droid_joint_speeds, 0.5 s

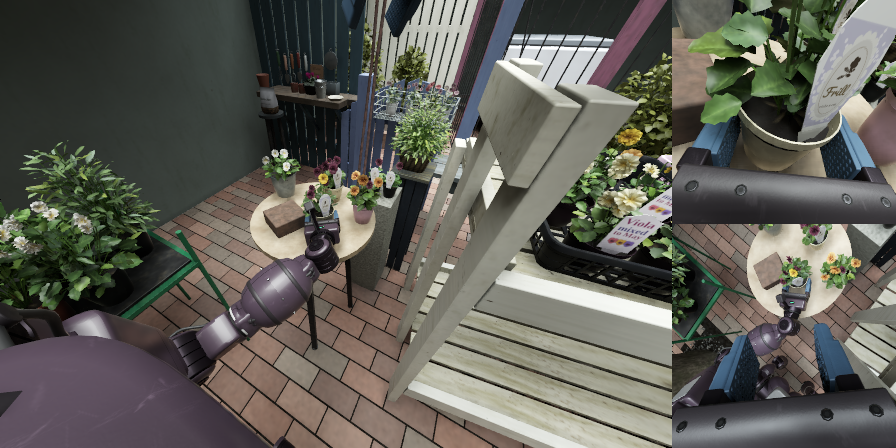R joints 129 30 -55 85 -90 82 -142, 628 183 1250, 26 49 -83, 77 -63 -13, 53. L joints 31 22 -9 101 130 56 76, 720 337 782, 84 52 -14, 53 -84 10, 74. Torso joints 135. Camera 272 41 1240, 65 36 -67, 48 -88 0

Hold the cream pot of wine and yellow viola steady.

[0.00, 0.00, 0.00, 0.00, 0.00, 0.00, 0.00, 0.43, -0.01, 0.00, -0.04, 0.22, 0.09, 0.15, -0.17, 0.26, 0.000]
